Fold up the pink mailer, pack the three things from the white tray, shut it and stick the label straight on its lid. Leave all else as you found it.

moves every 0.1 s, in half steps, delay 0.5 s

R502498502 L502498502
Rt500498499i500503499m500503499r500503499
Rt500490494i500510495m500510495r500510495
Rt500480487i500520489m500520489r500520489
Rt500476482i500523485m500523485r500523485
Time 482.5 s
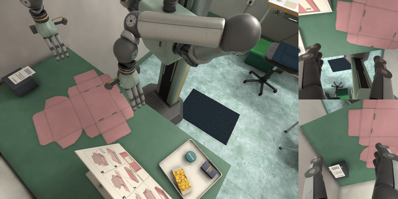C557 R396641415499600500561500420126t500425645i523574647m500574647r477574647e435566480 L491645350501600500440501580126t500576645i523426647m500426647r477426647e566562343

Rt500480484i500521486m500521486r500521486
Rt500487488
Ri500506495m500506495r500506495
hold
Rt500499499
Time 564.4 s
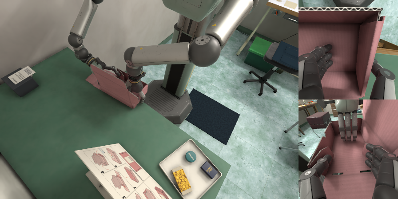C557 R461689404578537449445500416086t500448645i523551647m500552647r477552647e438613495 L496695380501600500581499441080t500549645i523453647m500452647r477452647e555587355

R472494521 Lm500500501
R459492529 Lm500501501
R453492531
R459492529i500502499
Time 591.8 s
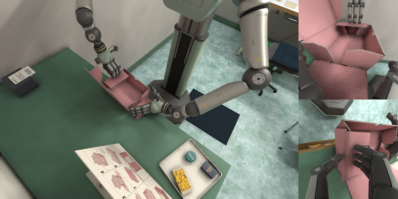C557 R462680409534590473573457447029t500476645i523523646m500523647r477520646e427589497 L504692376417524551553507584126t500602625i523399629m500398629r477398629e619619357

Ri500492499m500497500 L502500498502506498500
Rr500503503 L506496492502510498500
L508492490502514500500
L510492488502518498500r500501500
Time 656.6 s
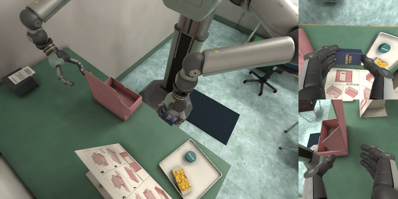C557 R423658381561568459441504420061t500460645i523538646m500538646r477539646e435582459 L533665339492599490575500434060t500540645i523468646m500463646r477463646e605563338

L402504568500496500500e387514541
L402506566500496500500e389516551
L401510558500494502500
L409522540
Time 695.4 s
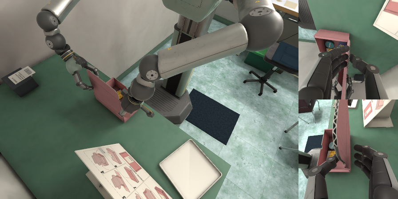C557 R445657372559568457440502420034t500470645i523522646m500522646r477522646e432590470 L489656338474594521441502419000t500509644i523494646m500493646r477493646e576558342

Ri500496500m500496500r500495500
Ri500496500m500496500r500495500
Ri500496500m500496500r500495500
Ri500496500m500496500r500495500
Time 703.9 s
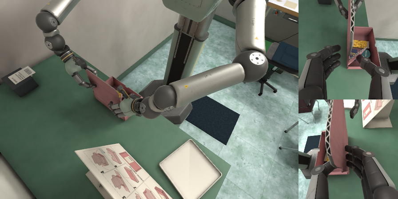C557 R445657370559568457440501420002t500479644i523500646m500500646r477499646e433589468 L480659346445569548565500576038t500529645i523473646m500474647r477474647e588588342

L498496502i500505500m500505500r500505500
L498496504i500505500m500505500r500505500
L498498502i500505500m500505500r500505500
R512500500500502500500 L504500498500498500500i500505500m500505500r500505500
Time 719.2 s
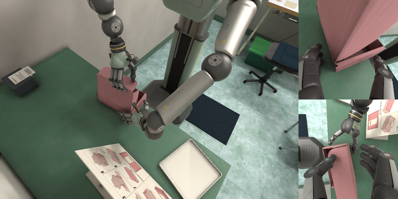C557 R489642364517590460442476422059t500461645i523538647m500538647r477538646e438581454 L496687356461556573582486555126t500574645i523429647m500428647r477428647e570600351

R508540514496502502500 L502498504
R502534502
R496528496
R492520490
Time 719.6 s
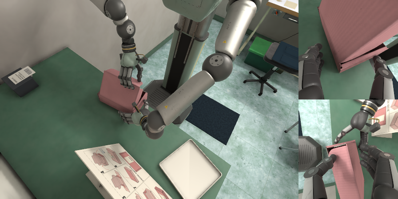C557 R495654374513587453442468425060t500460645i523538647m500538647r477538646e437590461 L496687356460556573582486555126t500574645i523429647m500428647r477428647e570600351

R490518488
R490514484
R488510482t500501499 Li500501500
R490504484t500502499
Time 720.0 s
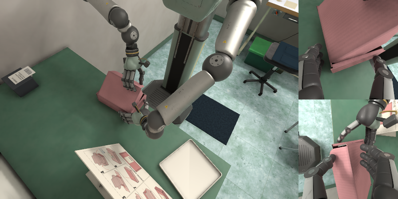C557 R496662375512587452441467426061t500459645i523538647m500538647r477538646e437595463 L496687356460556573582486555126t500574645i523429647m500428647r477428647e570600351

R494502488t500503499 Li500503501m500501500
R496500494t500505500 Li500505501m500502500
Rt500505500 Li500505502
Rt500506500 Li500506502m500503501
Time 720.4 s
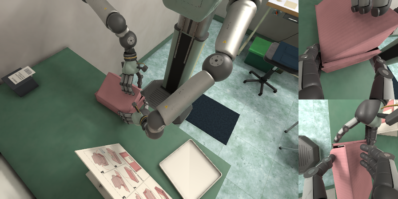C557 R493665371512587452442467426063t500458645i523538647m500538647r477538646e438597463 L496687356460556573582486555126t500574645i523425646m500427646r477428647e570600351

hold
Rt500506500 Li500507503
Li500508503m500504501
hold
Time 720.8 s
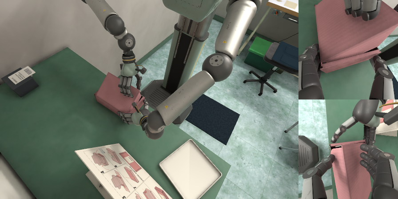C557 R493666370512587452442467426062t500458645i523538647m500538647r477538646e438597462 L496687356460556573582486556126t500574645i523425645m500426646r477428646e570600351

Rt500505500 Li500509503m500504502
hold
Rt500502500i500503500m500503500r500503500 Li500509503
R498500498498500502500t500499500i500504500m500504500 Li500509503
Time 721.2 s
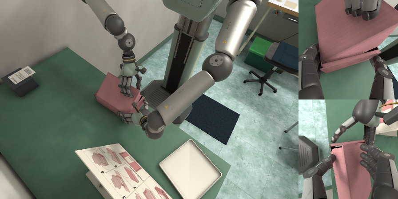C557 R493665370512587452442467426060t500460645i523538647m500538647r477538646e438597462 L496687356460556573582486556126t500574645i523425646m500427646r477428646e570600351

R496504496r500503500 Li500510503m500504501
R494508494496500502500t500499500m500502500e500496498
R494514494e500502502 Li500510503
R496518498496500504500t500501500
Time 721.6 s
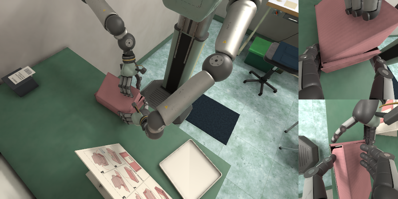C557 R493665370512587452442467426060t500461645i523538647m500538647r477538646e438597462 L496687356460556573582486556126t500574645i523426646m500427647r477428646e570600351

R500524504496500504500
R502526506496502502500
R504528508502500498500 Lm500502501
R506522508516496490500 Li500509503
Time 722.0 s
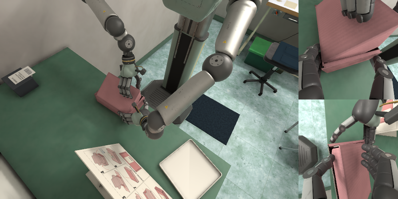C557 R492667369511586451442466426067t500457645i523541647m500541647r477541646e438597462 L496687356460556572582486556126t500574645i523427646m500429647r477428646e570600351

R506520506528494481500
R502520502535492477500t500504501 Li500509503
R500522500537492475500t500504500i500499500m500499500r500497501 Lm500501500
R500514498528494479500t500508500i500496500m500496500r500495501
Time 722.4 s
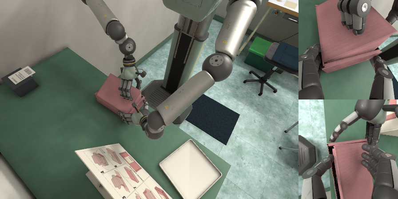C557 R492673370511586451442465426068t500456645i523541647m500541647r477541646e439600464 L496687356460556572582486556126t500574645i523428646m500429647r477428646e570600351

R502508498518496488500t500501500i500501500m500501500r500499501 Li500506502m500499499
Rt500499500i500501500m500501500 Lm500498499
R506512506504498496500r500501502 Li500504501
Li500503501
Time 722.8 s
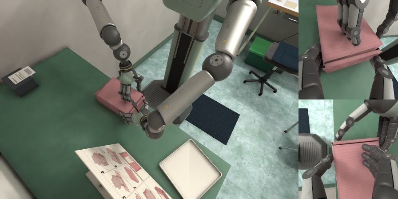C557 R493676371524592469443488419069t500455645i523541647m500541647r477544646e441599458 L496687356460556572582486556126t500574645i523429647m500429647r477428646e570600351

Rr500502503 Lm500499500
R504508506t500503500i500497500m500497500r500497502 L504496502t500498500i500499500m500503500r500503500
R506500506500500498500t500506500i500494500m500494500r500493502 L508492496t500494500i500498499m500507500r500507500
R502484508492500504500t500510500i500490500m500490500r500489501e486492514 L518486484498498500500t500491500i500498499m500510500r500509500
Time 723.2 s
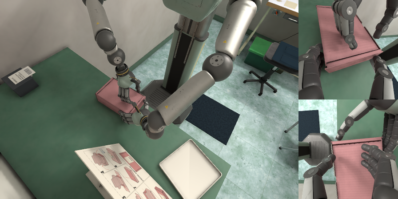C557 R493677370530593479444499417065t500458645i523541647m500541647r477541645e445598452 L496687356460556573582486556126t500574645i523431648m500429647r477428646e570600351

R496458510480502512500t500512500i500489500m500489500r500488500e473482531 L531476465t500489499m500511500r500510500
R476436517473506523500t500512500i500488500m500488500r500489500 L539470461494500506500t500491500m500511500r500511500
R439436529469508531500t500512500i500488500m500488500r500489500 L535468469480504514500t500492500m500511500r500511500
R403450530469508535500t500506498i500497499m500497499r500497499 L534468481467510523500t500494500m500511500r500512500
R384476515475508531500t500501500i500499500m500499500r500499500 L528468487461514529500t500494500m500512500r500512500
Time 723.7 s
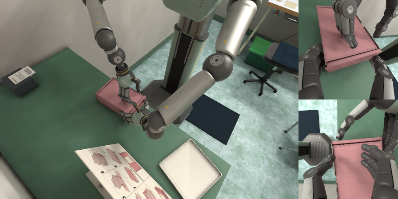C557 R493676370529593477444497417060t500460645i523538647m500538647r477538647e443597454 L497687355460556573582486556119t500570646i523430647m500433647r477433647e572599350

R376496499481506524500t500502500i500498500m500498500r500498500 L524470491459514529500t500495499m500512500r500512500
R374506491483506522500t500504499m500497500r500498500e481494560 L520474492459514529500t500494499m500512500r500512500
R374506491480506520500t500515495i500492498m500492498r500492498e485494558 L520474492461516529500t500494499m500512500r500512500
R376504493480506520500t500502500i500499500m500498500r500498500 L518474496463518527500t500493500m500512500r500512500
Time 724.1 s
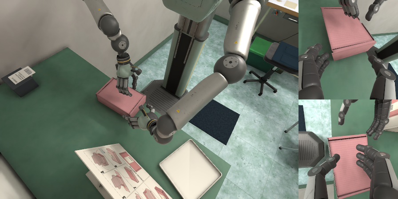C557 R483664374510590457444470423034t500473645i523525647m500525647r477525647e434592468 L504681347457560567583498555096t500560646i523429647m500446647r477445647e588595344

R374506503481506522500t500504500i500497500m500497500r500497500 L516476496461522523500t500493500m500512500r500512500
R374506513481506522500t500509498i500494499m500494499r500494499 L512478498462528521500t500492500m500512500r500512500
R377510527482508520500t500497502i500500501m500501501r500500501e497504556 L506482498464534517500t500492500m500512500r500512500
R381512541484508518500e497498558 L502484498464536513500t500492500m500512500r500512500
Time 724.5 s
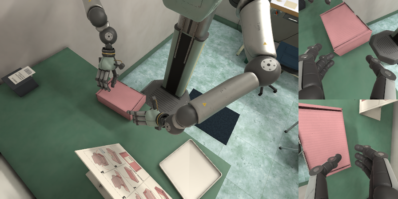C557 R456663373491582444448448432030t500476644i523523647m500523647r477523646e429591482 L509675344449569552585532541076t500553645i523429647m500460647r477459647e608591341

R385516555484508518500t500493502i500504501m500504501e501502562 L500486500466538509500t500492500m500511500r500511500
R396516566484506518500r500502500e503502560 L498488502468540505500t500491500m500506500r500506500
R400516576486506518500 L496486504468542505500t500490500m500504500r500505500
R398516580488508516500 L498488502468542505500t500489500
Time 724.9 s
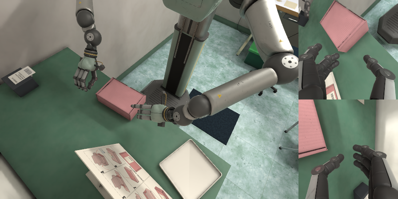C557 R428664373477572434455432442016t500484643i523518646m500518646r477518646e428591495 L512671342446573541583555512055t500546645i523429647m500473647r477473647e615587341

R402516578488508516500 L498488502468540505500t500488500
R400516578486508516500 L498488502468540505500t500488500
R402516576486508516500e509510522 L498488502470538505500t500488500
R402518576488508516500e506514508 L498488502472536505500t500493499i500501500m500501499
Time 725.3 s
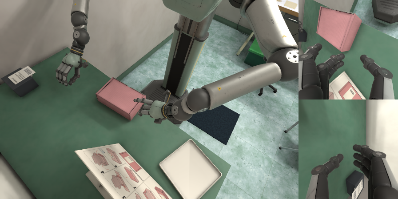C557 R403668385464560429462421452025t500478645i523521647m500521647r477520647e428591509 L511668342453580537577558473036t500538645i523429647m500484647r477484647e612581339

R404518576488508516500e508522500 L500492502476530505500t500492497i500507501m500505498r500505498
R406518574488508516500e510530494 L500494500484522502500t500498500i500502500m500501500r500500499
R419516558490506514500e510536482 L502496500490512500500t500496501i500504500m500499501
R448518521e505536466 Lt500498501i500505499m500498501r500498501
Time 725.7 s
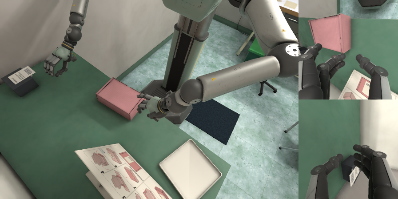C557 R383671400455550426468414460026t500478645i523521647m500521647r477521646e430593516 L511666342459586531564551442024t500527645i523429647m500486647r477486647e609577338

R474516495498502502500 Lt500497501i500509500
R492508490 Lt500498500i500511500
Li500511500
Li500511500
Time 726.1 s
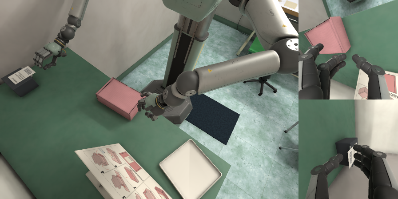C557 R361675417445538425477407470026t500478645i523521647m500521647r477521646e432596518 L510665342463590525547541422013t500519644i523433647m500488646r477488646e606573338

Li500511500
Li500511500
Li500512500
R502496498 L500500498i500512500
